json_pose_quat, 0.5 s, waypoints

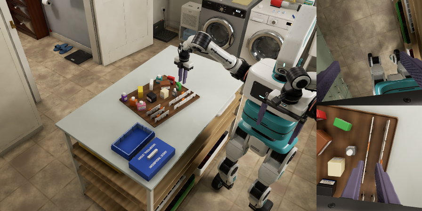R 122 -601 174, 0 1 -100, -3 100 1, 25. L 412 156 483, 0 0 -100, 0 -100 0, 128. Base. Camera 1258 378 1259, -51 -55 -66, -74 67 1
{"right": {"position": [0.122, -0.601, 0.174], "rotation": [0.001, -0.017, 1.000, 0.004], "gripper": 0.025}, "left": {"position": [0.412, 0.156, 0.483], "rotation": [0.001, 1.000, 0.001, 0.000], "gripper": 0.128}, "base": [0.000, 0.000, 0.000]}

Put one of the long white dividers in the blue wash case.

{"right": {"position": [0.098, -0.607, 0.084], "rotation": [0.000, -0.008, 1.000, 0.000]}, "left": {"rotation": [0.000, 1.000, 0.001, 0.000]}}
